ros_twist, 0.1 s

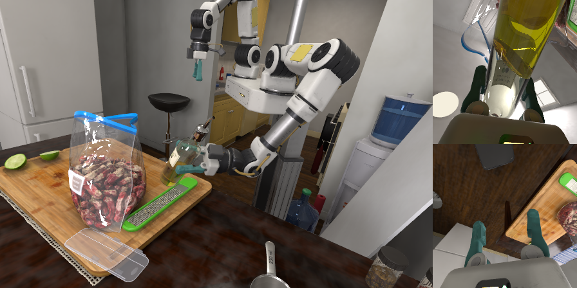R 338 47 326, 0 0 -100, 0 100 0, 72. L 425 436 175, 99 1 11, 4 88 -47, 60. Camera 483 935 432, -26 -88 -39, -97 23 12

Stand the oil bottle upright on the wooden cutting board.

right_twist: {linear: {x: 0.000, y: 0.000, z: 0.000}, angular: {x: 0.00, y: 0.00, z: 0.00}}
right_gripper: {position: 0.072}
left_twist: {linear: {x: 0.056, y: -0.150, z: -0.001}, angular: {x: 0.48, y: 0.02, z: -0.45}}
left_gripper: {position: 0.051}
